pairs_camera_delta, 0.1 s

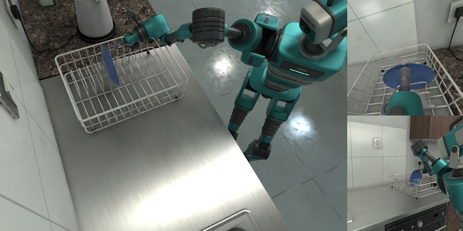R -218 -246 961, -87 49 -7, -47 -78 42, 40. Camera 906, 7 -51 -86

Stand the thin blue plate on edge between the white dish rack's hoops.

position x=+9 y=-20 z=-28 rotation rx=+2.4 ry=+4.6 rz=-2.2
